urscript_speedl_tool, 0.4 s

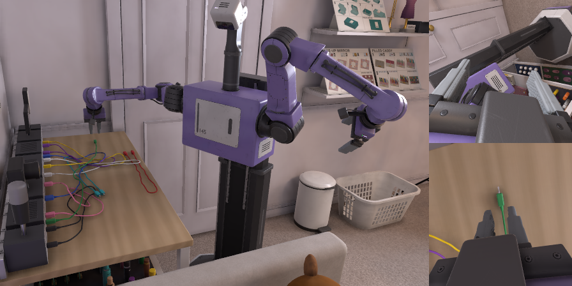R -543 600 1655, -15 91 38, 93 0 37, 25. L 439 371 1092, -18 67 72, -21 69 -70, 94. Base. Camera 675, 2 36 93, 100 -5 0

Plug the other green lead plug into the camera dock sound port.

speedl(in_tool([-0.001, 0.000, 0.105, 0.00, 0.00, 0.00]), a=5) # right
rq_move(188) # right
speedl(in_tool([0.000, 0.000, 0.000, 0.00, 0.00, 0.00]), a=5) # left
rq_move(0) # left
set_base([0.000, 0.000, 0.000])
